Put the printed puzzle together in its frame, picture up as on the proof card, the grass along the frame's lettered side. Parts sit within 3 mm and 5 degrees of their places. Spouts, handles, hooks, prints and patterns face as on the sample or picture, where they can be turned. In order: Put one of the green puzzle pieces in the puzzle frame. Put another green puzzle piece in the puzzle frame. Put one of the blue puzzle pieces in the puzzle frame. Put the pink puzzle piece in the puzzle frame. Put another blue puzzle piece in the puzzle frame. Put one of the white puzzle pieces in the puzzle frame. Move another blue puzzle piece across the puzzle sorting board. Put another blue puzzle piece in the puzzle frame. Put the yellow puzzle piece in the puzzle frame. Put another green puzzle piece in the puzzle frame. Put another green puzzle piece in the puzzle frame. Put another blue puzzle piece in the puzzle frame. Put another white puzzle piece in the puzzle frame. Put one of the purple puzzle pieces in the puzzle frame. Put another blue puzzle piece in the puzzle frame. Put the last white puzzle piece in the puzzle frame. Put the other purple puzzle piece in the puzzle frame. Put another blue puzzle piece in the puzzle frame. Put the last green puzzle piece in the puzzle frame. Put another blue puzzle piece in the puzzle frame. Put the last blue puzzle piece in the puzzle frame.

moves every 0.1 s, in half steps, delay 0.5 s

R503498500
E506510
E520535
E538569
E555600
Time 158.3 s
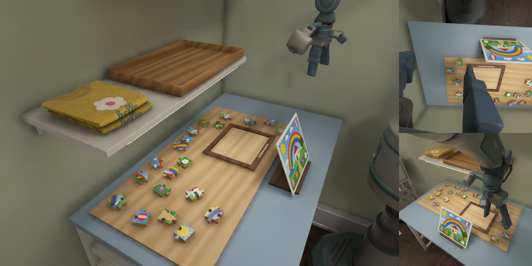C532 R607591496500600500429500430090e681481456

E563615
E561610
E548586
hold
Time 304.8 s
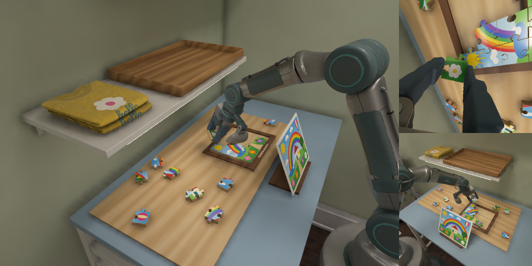C532 R518652480472592527522533408044e590548397

R544496520475582524500
R544496520475582524500
R545496519475582523500
R544498519475584524500
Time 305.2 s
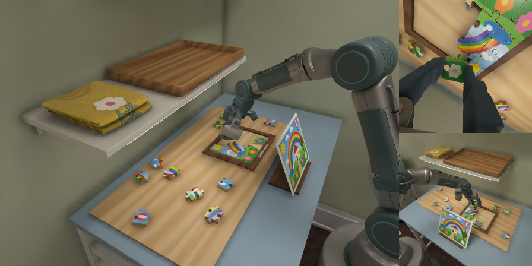C532 R528652484472592526461514409044e594547398

R545498519475582523500
R544500518475582523500
R545500520473582524500
R544500519474582524500
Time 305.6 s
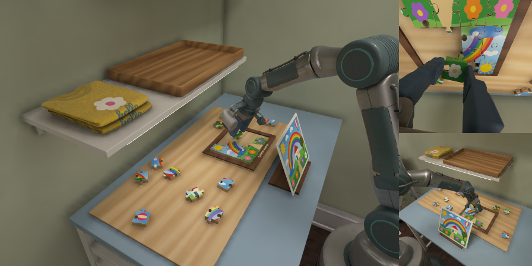C532 R538651489471592526413486454044e598547400

R543502520473582522500
R543502518473582523500
R543502519474582524500
R544504518474584522500
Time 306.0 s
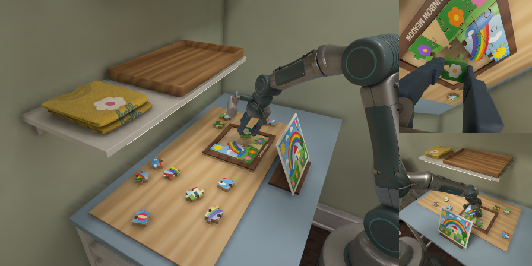C532 R547652494471592526407466514044e602547401

R545506519474584522500
R543506519473582522500
R545506519472582521500
R544508519472582522500
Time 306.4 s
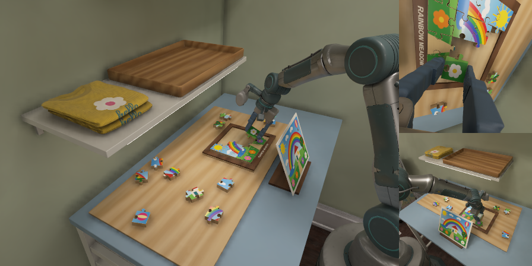C532 R556653498470592525439461569044e605547404

R543508519473580521500
R541510518475578521500
R534512514478566517500
R523512508484546511500
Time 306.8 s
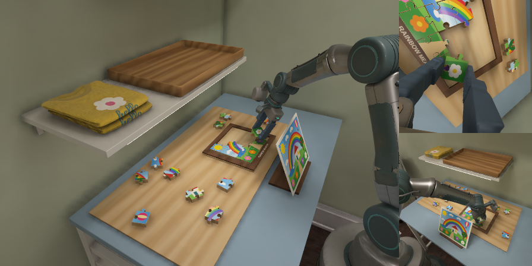C532 R565655502470592524496473596044e608548407

R512508503493524505500
hold
R501498497500502500500
hold
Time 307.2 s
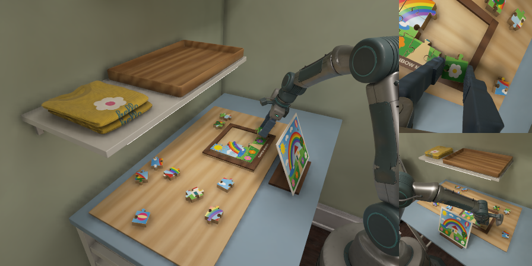C532 R573658506469592524547493588044e611550410

R501496497
R501500497
R500508496
R498512497498500501500
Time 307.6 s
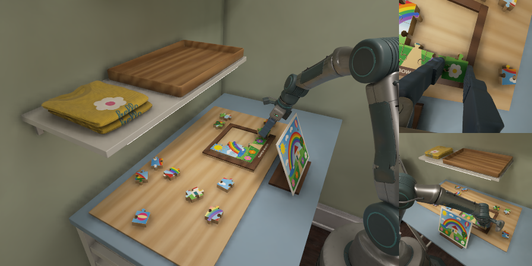C532 R574659507470592524553495585044e611550411

R499508498
R500502500
R500500496
hold
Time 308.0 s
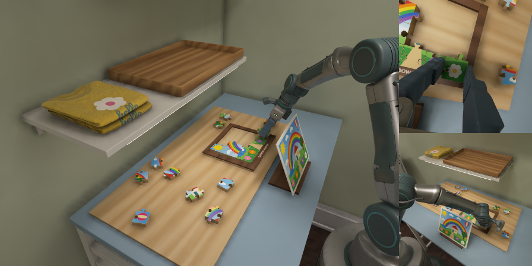C532 R574660506470592524553495585044e611550412

hold
R502496499
hold
R503498501
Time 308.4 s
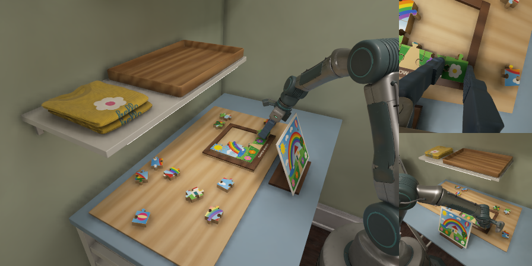C532 R574661506469592523553496585044e611551413

R500498500
hold
R497496495
R497498495
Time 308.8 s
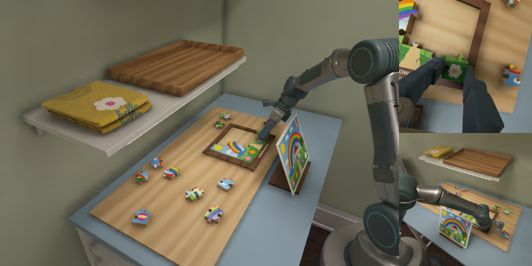C532 R574661507469592523553496585044e611551413

R500502496
hold
R502500499
hold
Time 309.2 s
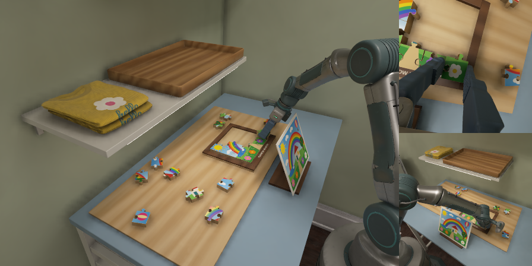C532 R574661507469592523553496585044e611551413

hold
hold
hold
hold
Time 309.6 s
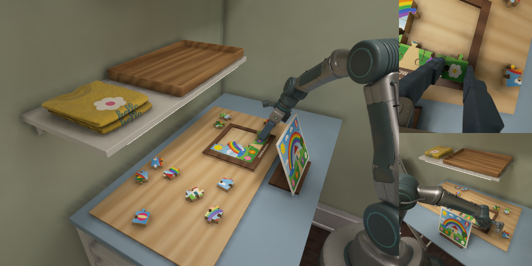C532 R574662507469592523553496585044e611551413

R500496496
hold
R498496497
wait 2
R501498497501502502513
hold
R501496497500500500500
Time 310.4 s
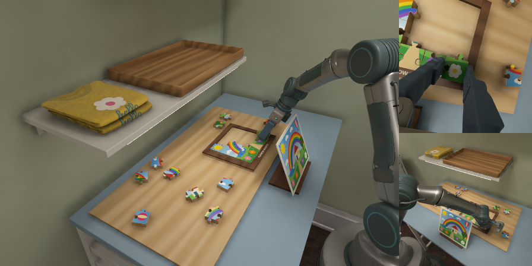C532 R574662506469592523553496585044e611551413

hold
hold
R501486497
R499474494502498499500
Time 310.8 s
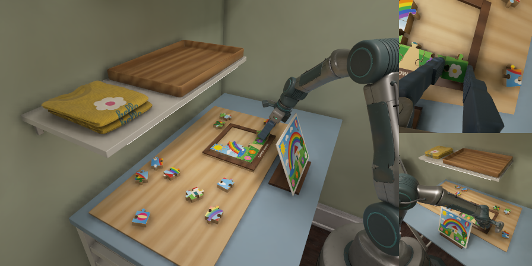C532 R574662506469592524553496584057e611551413

R484466474501488495500
R464466452501474490500
R441466423499460487500
R428472401499450485500
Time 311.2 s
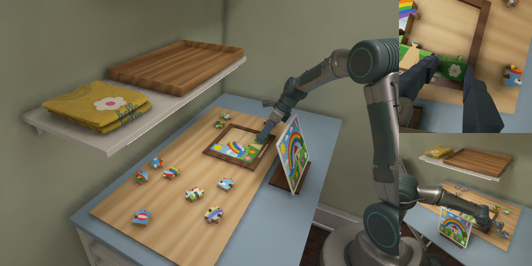C532 R574661506469592523553496585057e611551412

R420478391500444483500
R418484390500440484500
R419490387498440486500
R418494388496440490500
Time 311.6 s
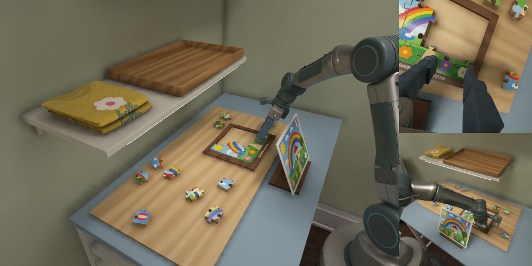C532 R565654495472594518533492594057e609547406

R418500387494438492500
R419508389495438493500
R419514390493440494500
R419518390493440495500
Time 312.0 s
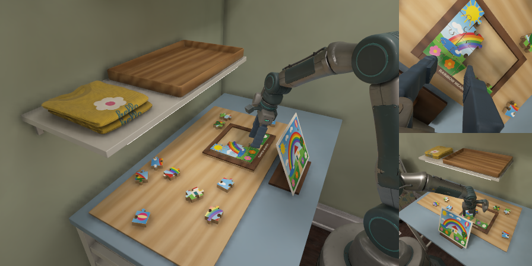C532 R548652473478597507491491599057e604544396

R422526394492442498500
R428530402490446501500
R449528430492462501500
R470522459496478501500
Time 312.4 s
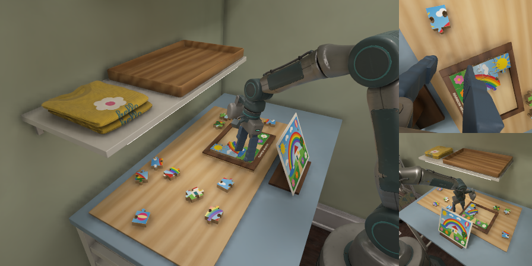C532 R531654450483598495450496586057e597543390

R490512482497490503500
R498504494
hold
hold
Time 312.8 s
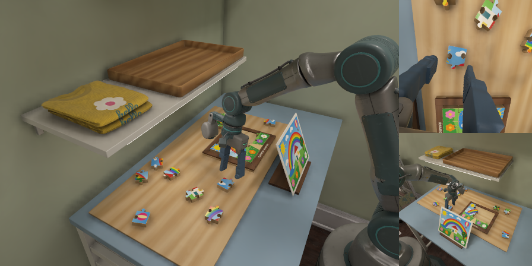C532 R519659434488598487426500567057e588546389

hold
hold
R503498500
hold
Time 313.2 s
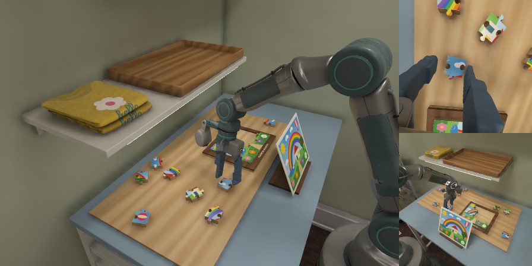C532 R517661432487598485423500563057e586547389

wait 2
R500508500
R502518499
R502526499500498500500
R502524499
R502520499
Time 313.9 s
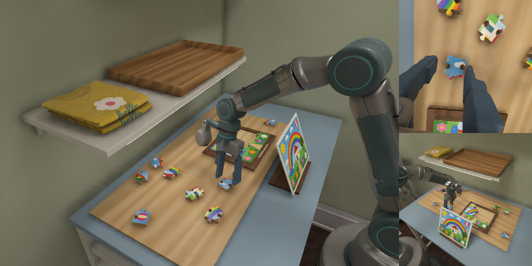C532 R517661432487598485423500564057e586547389

R502512499
hold
hold
hold
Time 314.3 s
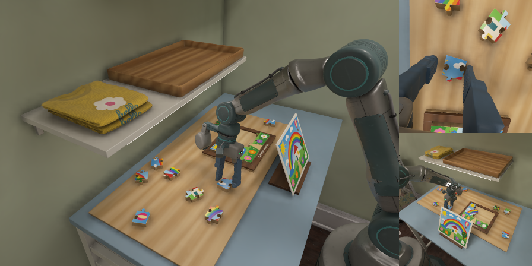C532 R517666432487598485422500563057e584548391

R503498500500500500460
R503498500500500500460
R502498499500500500460
R502498499500500500460
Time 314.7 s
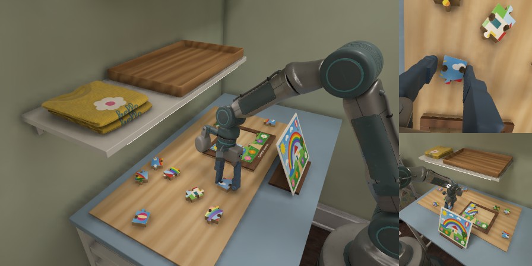C532 R517668432487598485422500563057e584549392

R502498499500500500490
R502498499500500500490
R502492499501500502490
R500484500
R500472500500500500500
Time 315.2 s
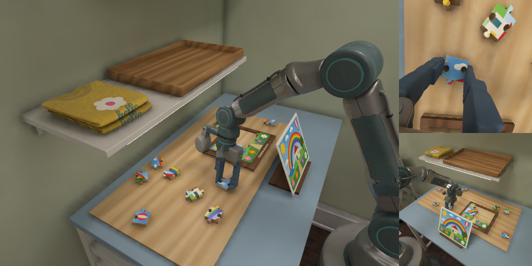C532 R517668432487598484422500563044e584549392

R500464500
R504464515499510498500
R508470542500530497500
R513478578503552495500
R516484605506568494500
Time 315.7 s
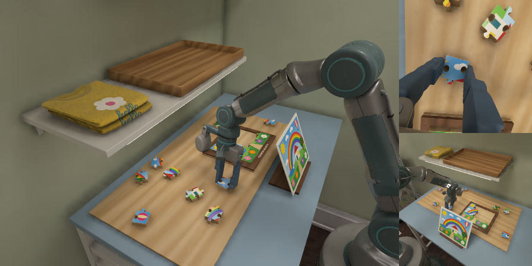C532 R517665432487598485422499563044e585548391

R520488620504578495500
R521490624504584498500
R520492627504584500500
R520494625506584502500
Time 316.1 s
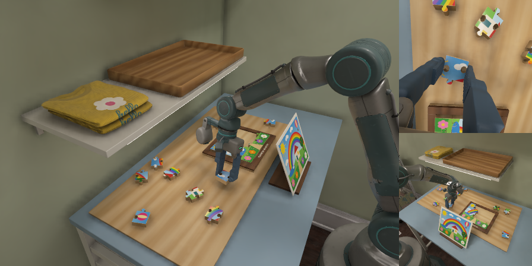C532 R518660438487598486432501573044e587547392

R520500625504584502500
R519504621504582504500
R515506601503566506500
R510506566504544505500
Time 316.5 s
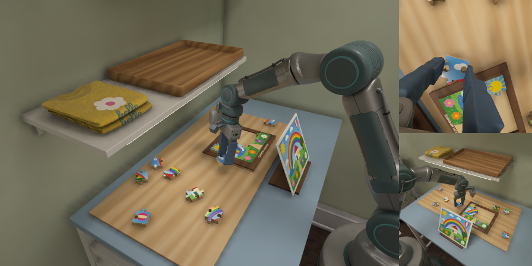C532 R522657466484599498489501599044e587552402

R505502533504524503500
R501500511503510501500
hold
hold
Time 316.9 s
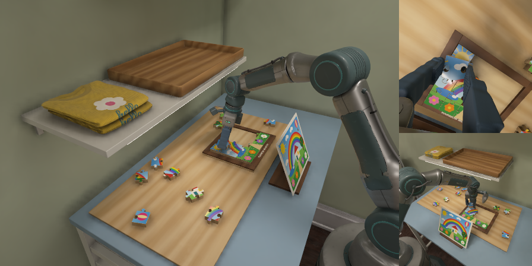C532 R526658488484598507539500592044e586559412

hold
hold
hold
R500496496
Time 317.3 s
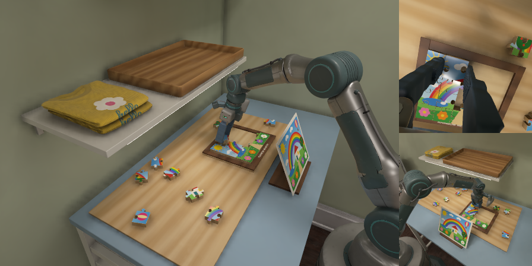C532 R527659495483598511553500585044e586560414

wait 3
R501506497
R502514496
R502514496
R503506498
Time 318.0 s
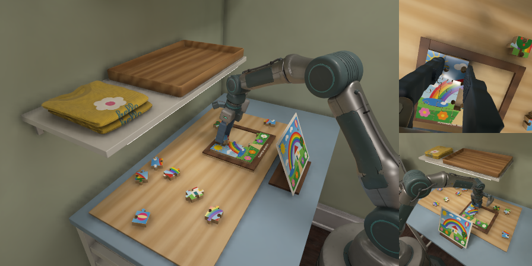C532 R527659495483598511553500585044e586560414

R502500499
R499498498
hold
R500498496
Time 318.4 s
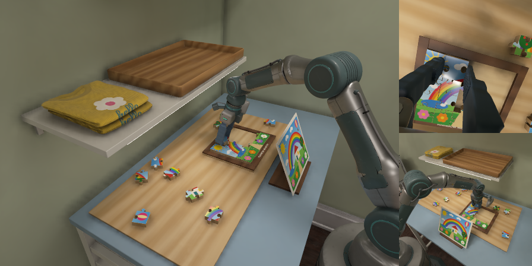C532 R527662495483598511553500585044e586560414

hold
R502498496
hold
R503498498
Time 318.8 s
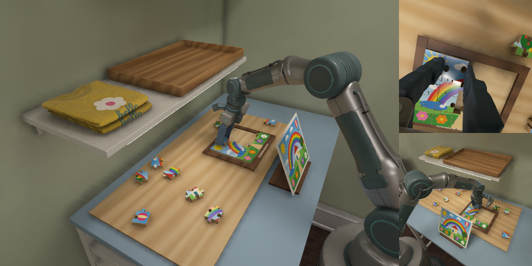C532 R527662495483598511553500585044e586560414

R501498502
hold
R499502498
R497506495
hold
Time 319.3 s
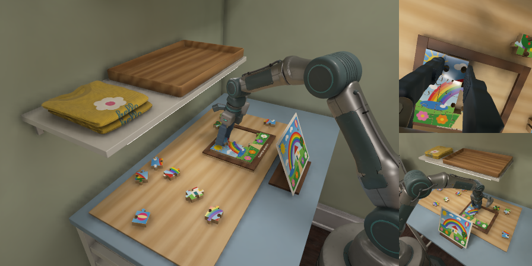C532 R527662494483598511553500585044e586560414

hold
hold
R501496497501500502513
hold
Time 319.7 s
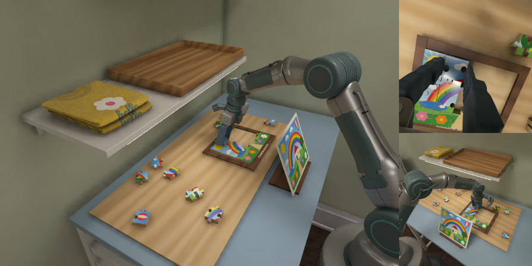C532 R527663495483598511553500585044e586561415

R501498497500500500500
hold
R502496499
R502484499
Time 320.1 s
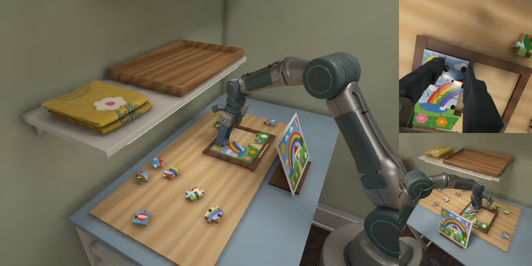C532 R527663494483598511553500585044e586561415

R499472494500498500500
R488472470502488496500
R475478440504476495500
R459486408505464493500
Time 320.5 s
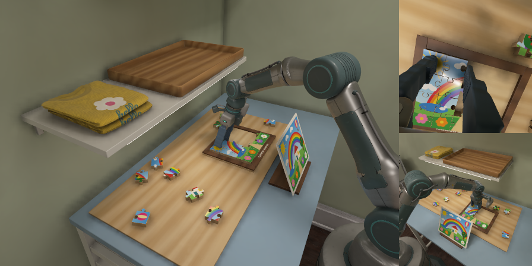C532 R527663494483598511553500585057e586561415

R451492388504456489500
R445498378504450488500
R442500376503448489500
R443504377500448490500
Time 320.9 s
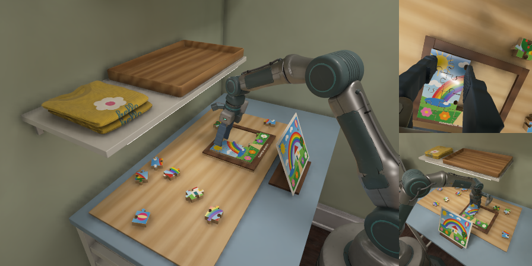C532 R524659489484598511545498589057e586558410

R442506378499450490500
R442508379496450488500
R443508378495450488500
R442508383494452489500
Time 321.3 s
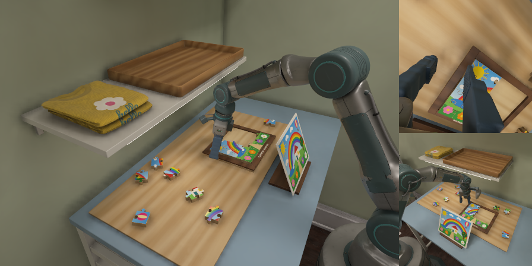C532 R513658465489599509512492599057e581553399

R447506391494454490500
R460502420494466494500
R477500453495480496500
R492498480496492498500
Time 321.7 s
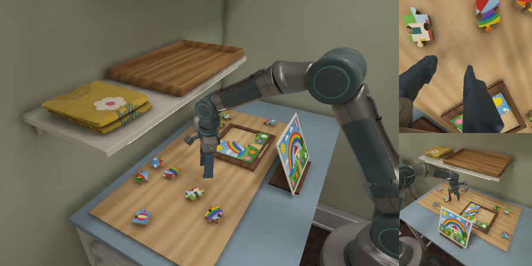C532 R501660440495600505476494597057e575552390

hold
hold
R502498501
hold
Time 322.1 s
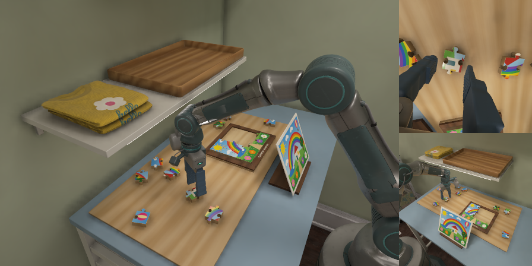C532 R492661423500600502452499588057e568555384

hold
R504498500
R505498503
hold
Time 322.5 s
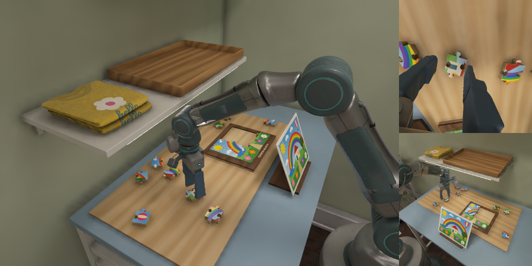C532 R491662422500600501451499587057e568555384

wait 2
R503506499
R503518499
R503526499
R502524501
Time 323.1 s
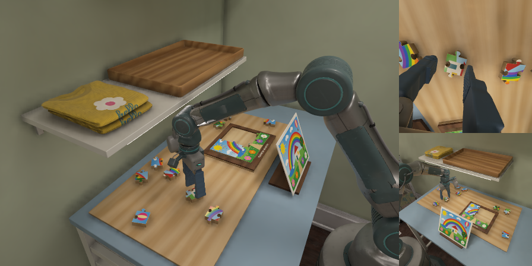C532 R492662422500600501451500587057e568555384

R503518499
R503510499
R503504499
hold
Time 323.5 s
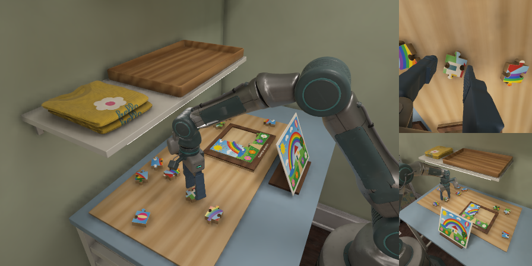C532 R492665422500600501451500587057e567556385

hold
hold
R502496501500500500460
R502496501500500500460
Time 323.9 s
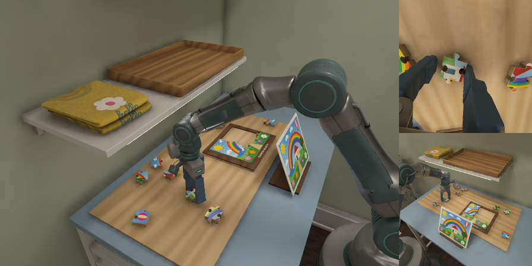C532 R492668422500600501451499587057e566557385

R503498499500500500460
R503498499499500502460
R503498499499500502490
R502498501500500500490
R502494501500500500490
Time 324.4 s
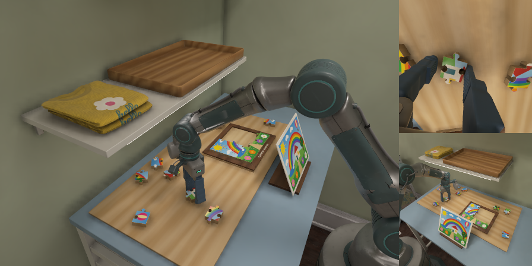C532 R492668422500600501451500587045e566557385

R502486501
R503472499
R503462499
R513464514503498499500
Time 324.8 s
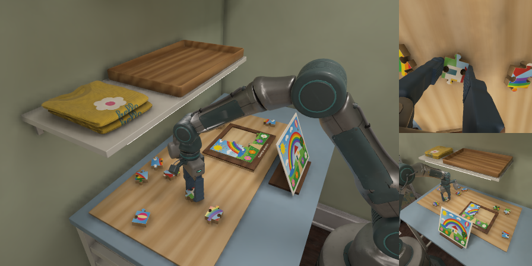C532 R492668422500600500451500587044e566557385

R532476541502492501500
R555486573502486501500
R574488598502480501500
R587484610502476501500
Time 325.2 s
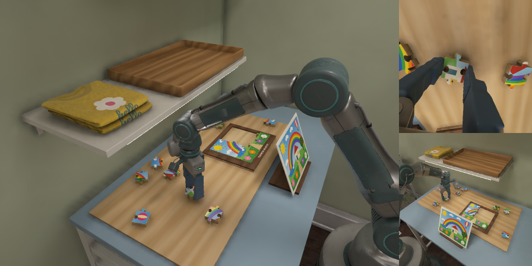C532 R492664422500600500451500587044e568555385

R591484614502474501500
R591486615503474500500
R589486614501474498500
R589488613501476499500
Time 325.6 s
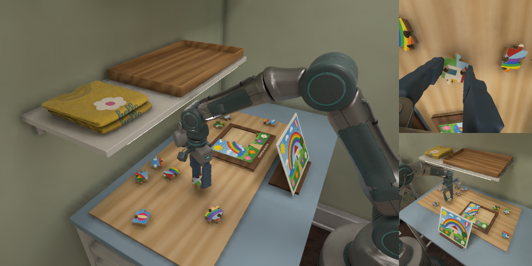C532 R501661436499600501443498582044e574553389

R589492614501476499500
R589500611500476497500
R586506608500476497500
R572510589500480497500
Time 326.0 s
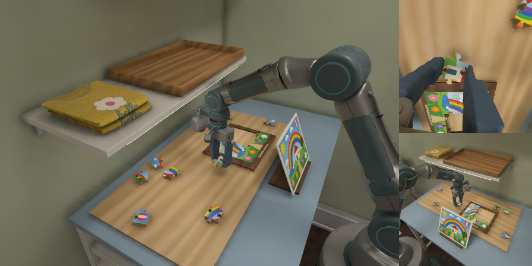C532 R522658462498600501427498569044e582552398

R548510559501486497500
R524508527501492497500
R507502508
hold
